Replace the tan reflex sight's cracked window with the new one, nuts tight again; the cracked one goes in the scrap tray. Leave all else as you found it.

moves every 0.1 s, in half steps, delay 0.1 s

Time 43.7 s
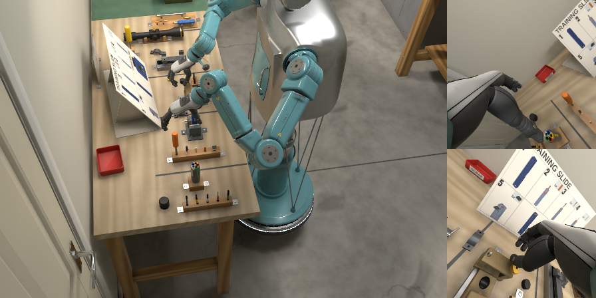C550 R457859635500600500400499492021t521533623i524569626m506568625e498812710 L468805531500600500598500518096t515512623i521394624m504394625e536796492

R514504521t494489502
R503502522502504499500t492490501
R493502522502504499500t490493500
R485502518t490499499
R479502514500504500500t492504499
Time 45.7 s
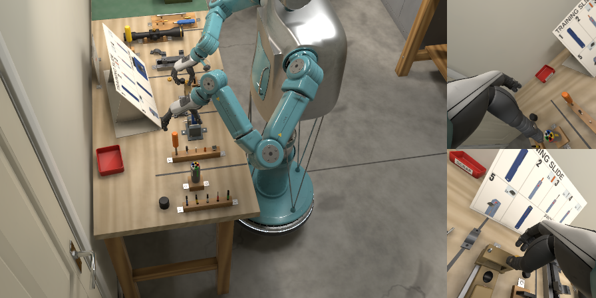C550 R460859638500600499400500505034t522520625i524569626m506568625e499813710 L468805531500600500598500518096t515512623i521394624m504394625e536796492

R480500515500504500500t491502500
R477500506500504500500t495506499
R478500497t498508499
R483500489500502500500t502509499
R490500484500504500500t505508500
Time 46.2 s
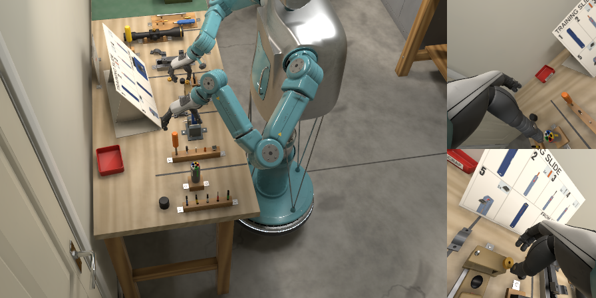C550 R455859641500600500400500507035t508518625i524569626m506568625e499812711 L468805531500600500598500518096t515512623i521394624m504394625e536796492

R498500482500504500500t507508500
R505500479500504500500t509505500
R514500480500504500500t510501500
R521502486500504500500t509497501
R526504495500504500500t506494501
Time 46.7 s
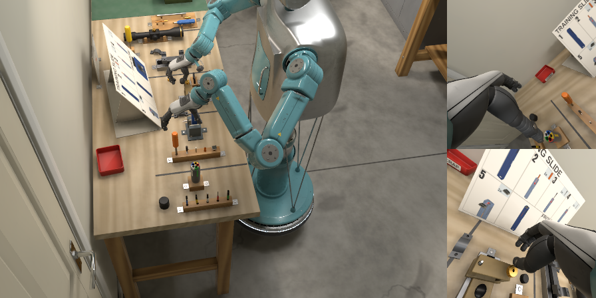C550 R454858637500600500401500511021t513532623i524569626m506568625e497814706 L467805531500600500598500518096t515512623i521394624m504394625e536796492

R527504503500504500500t503491502
R524504508t500489502
R522504514502504499500t496487503
R524504513502504499500t494490502e505498509
R525502506500504500500t493495501
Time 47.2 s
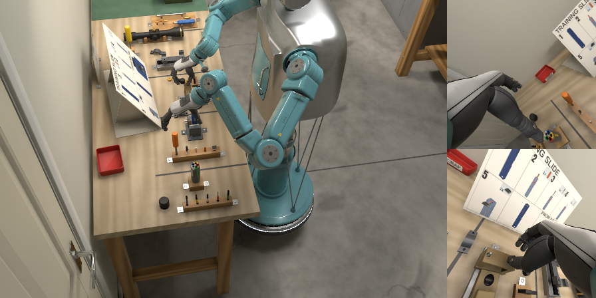C550 R460859638500600500401500514031t521522625i524569626m506568625e499815707 L468805531500600500598500518096t515512623i521394624m504394625e536796492

R519500500t495500500
Rt498504499
Rt499505499
hold
hold
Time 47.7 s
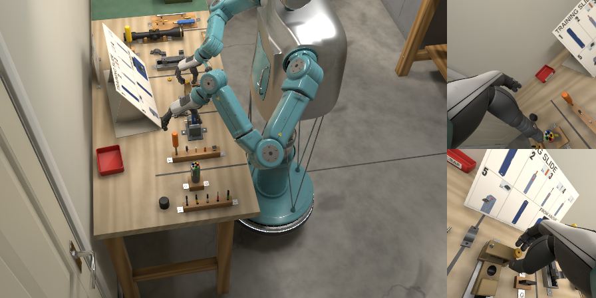C550 R463859638500600500401500516030t515523625i524569626m506568625e499815707 L468805531500600500598500518096t515512623i521394624m504394625e536796492

Rt500505500i500494500m500495500
Rt500505500
Rt500505500i500494500m500495500
Rt500505500i500496500m500495500
Rt500504499i500497499m500498499
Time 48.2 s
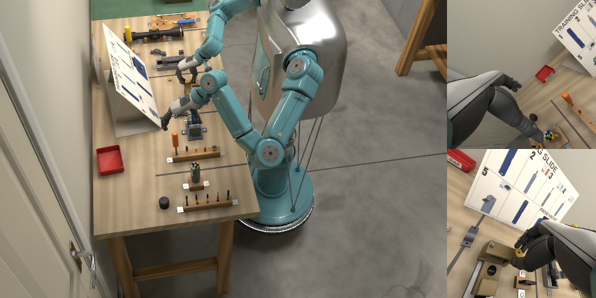C550 R463859638500600500401500515018t515530625i524563626m506563625e499815707 L468805531500600500598500518096t515512623i521394624m504394625e536796492

Rt502519493i498489496m500491496
Rt503529488i497484494m499487494
Rm499487494
R500500500500494500500t503529487i497483494m499487494
R500500500500484500500t503527488
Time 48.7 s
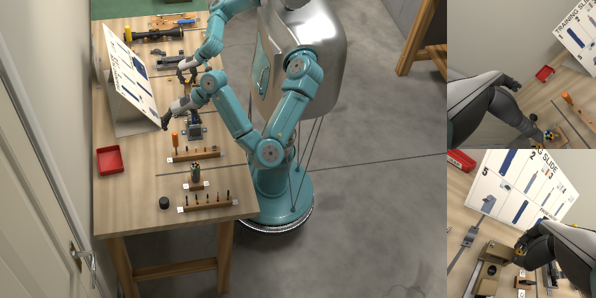C550 R463859638500600500401500514011t515534623i523560625m505559624e499815707 L468805531500600500598500518096t515512623i521394624m504394625e536796492

R500500500500462500500t503525489i498485494m500489495
R500500500500434500500t502521492i498488495m500491496
R499500503500422500500t502516494i498490496m500493497
R501498502500426500500t501513495i498492497m500495498
R500498500500432500500t501510497i499493498m501496499
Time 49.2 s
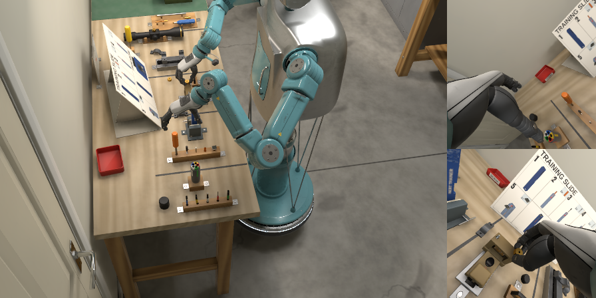C550 R463859638500600500408500462011t515534623i524561625m505560624e501806720 L468805531500600500598500518096t515512623i521394624m504394625e536796492

R498500501499434498500i499492498e497450533
R498500501499432498500t501514496i498490497m500494498
R500498500499426498500t501515495i498491497
R501498502500422500500t501514495
R501496502500422500500t502512496i499492497m500495497
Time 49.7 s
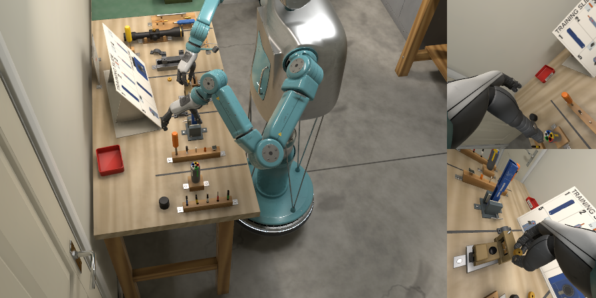C550 R463859638500600501444501417012t515533624i524560625m506560625e500796725 L468805531500600500598500518096t515512623i521394624m504394625e536796492

R500494500500426500500t502511497m500495498
R498494501500428500500
R500494500499432498500t502515495i498491497m500494497
R502494499499434498500
R501490497498442501500
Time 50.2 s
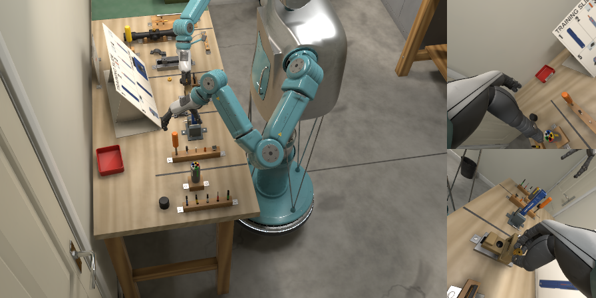C550 R463857639500600501504501400012t515533624i524560625m506560624e493789722 L468805531500600500598500518096t515512623i521394624m504394625e536796492

R501490497498454501500m500494498
R500494500500472500500
R500498500502488499500
hold
R500500500500500500500
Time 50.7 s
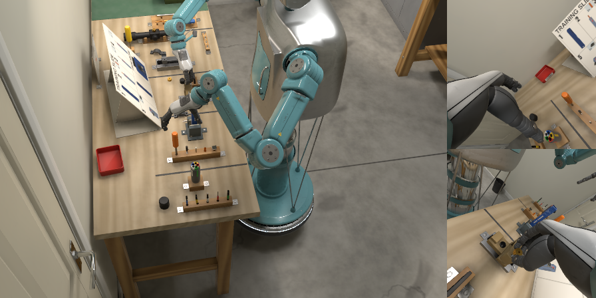C550 R463856638500600500533500405012t515534624i524560625m506560625e489790717 L468805531500600500598500518096t515512623i521394624m504394625e536796492

hold
Rt502514496
R500498500
R499484503500504500500
R493470505500516500500t502513496i498492497m500495498
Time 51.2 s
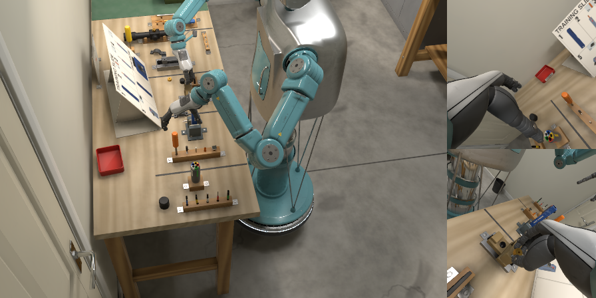C550 R463855638500600500532500405012t515533624i524560625m506560625e490790718 L468805531500600500598500518096t515512623i521394624m504394625e536796492

R479472514500546500500t502511496m500496498
R466482523500576500500t501510497i498493498e527474541
R459492527500592500500
R457498528500596500500t502513496i498492497m500495498e530496532
R456518526500596500500t502514495e527520518
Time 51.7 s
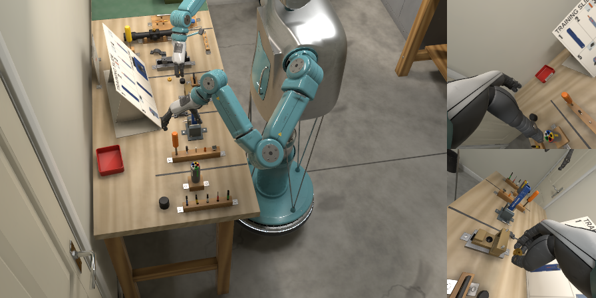C550 R454850644500600501468501405012t515533624i524560625m507560624e496785727 L468805531500600500598500518096t515512623i521394624m504394625e536796492

R455540529498592501500
R462572524498572501500t502515495i499491497m499494498
R472600516500544500500t502518494i498489496m499493497
R484608510500522500500t502520493i498488496m499492496
R493596505500510500500t502519493
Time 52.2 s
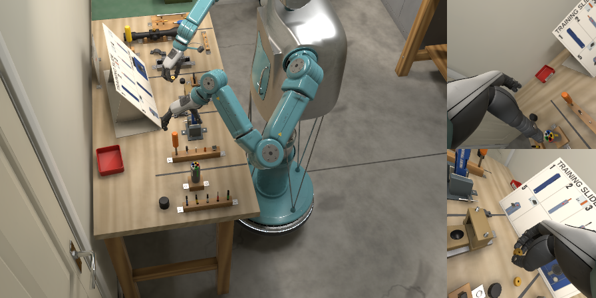C550 R446870649500600500424500435011t515534624i524560625m506560624e499797724 L468805531500600500598500518096t515512623i521394624m504394625e536796492

R499568503
R500540500
R500520500t502518494i498489496m500493498
hold
Rt502516494i498490496m500494497
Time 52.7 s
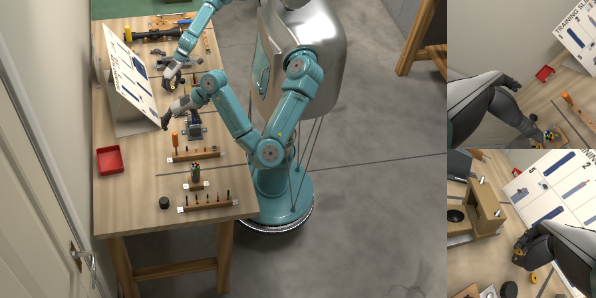C550 R445880649500600500423500436011t515534624i524560625m506560625e500802721 L468805531500600500598500518096t515512623i521394624m504394625e536796492

Rt501514496i498491497m500495498
Rt501512496i498492497
Rt501507498i499495499m500497499
Rt500502500i500499500m500499500
Rt501500500i500501500m500501500
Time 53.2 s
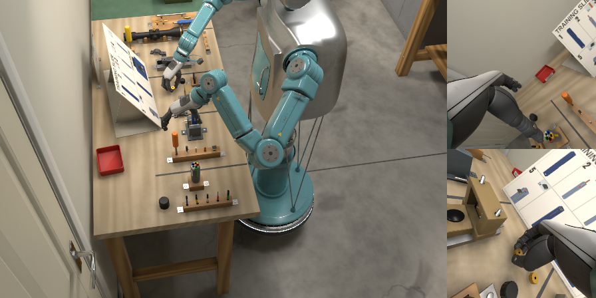C550 R445880649500600500423500436012t515533624i524560625m506560625e500802721 L468805531500600500598500518096t515512623i521394624m504394625e536796492

Rt500499500i500501500m500502500
Rt500499500i500502500m500502500
Rt500498500i500503500m500503500
Rt500492500i500509500m500507500
Rt500487500i500514500m500513500
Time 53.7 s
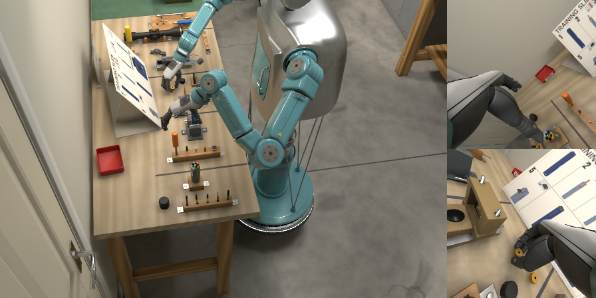C550 R445880649500600500423500436021t515529624i524565626m506564625e500802721 L468805531500600500598500518096t515512623i521394624m504394625e536796492

Rt500483500i500517500m501517500
Rt500482500i500520499m501518500
Rt500481500i500521499m501518500
Rt500482500i500517500m500517500
Ri500509500
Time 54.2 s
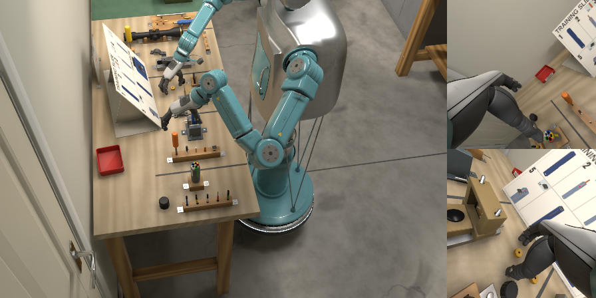C550 R445880649500600500423500436075t515503625i524595625m507591625e500802721 L468805531500600500598500518096t515512623i521394624m504394625e536796492

Rm500508500
Rm500503500
Rm500501500
hold
R500498500
R500490500
